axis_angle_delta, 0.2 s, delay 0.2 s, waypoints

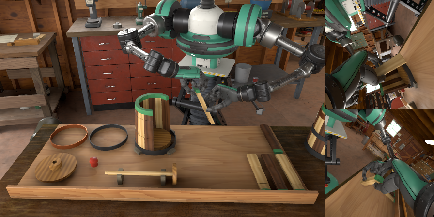R 430 103 1006, -25 30 -92, -61 69 39, 26, tips 15 27 124, 24 68 126, 6 68 126, -10 40 66, -21 39 59. L 398 141 924, 58 -68 -45, 76 65 0, 29, tips 15 -25 124, 24 -69 125, 6 -69 125, -10 -43 56, -22 -41 51. Base. Camera 1251 368 1440, -76 -39 -52, -45 90 -1

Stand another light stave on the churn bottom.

right position: 0.0 0.0 0.0; gripper: 1.3; thumb: 0.0 0.8 0.0; index: -0.2 -0.4 -0.1; middle: -0.2 -0.5 0.1; ring: 0.0 0.0 0.0; little: -0.1 0.0 0.0
left position: -0.1 0.0 0.0; gripper: 1.5; thumb: 0.2 -2.2 -0.6; index: -0.1 1.1 -0.3; middle: 0.0 1.0 -0.4; ring: 0.0 0.0 0.0; little: 0.0 0.0 0.0
base: 0.0 0.0 0.0
